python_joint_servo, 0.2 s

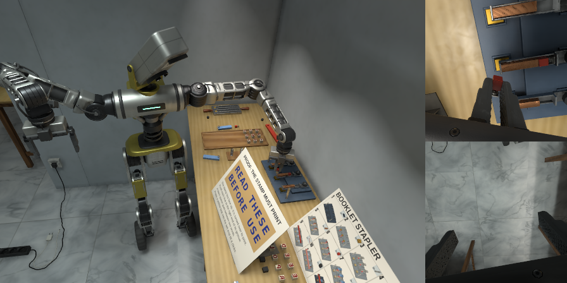R joints 3 124 20 112 130 -96 29, 317 -340 421, 0 0 -100, 0 100 0, 110. L joints 68 92 -89 87 92 -69 -36, 325 562 100, 0 0 -100, 51 86 0, 12. Torso joints 463. Base. Camera 1100 -70 1009, -73 26 -63, 31 95 4
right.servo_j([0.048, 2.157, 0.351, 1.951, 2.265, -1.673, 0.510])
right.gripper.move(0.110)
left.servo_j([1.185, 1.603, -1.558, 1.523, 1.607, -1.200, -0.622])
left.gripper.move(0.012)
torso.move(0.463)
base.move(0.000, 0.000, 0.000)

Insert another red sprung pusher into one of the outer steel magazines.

left.servo_j([1.176, 1.561, -1.536, 1.445, 1.618, -1.214, -0.329])
left.gripper.move(0.008)
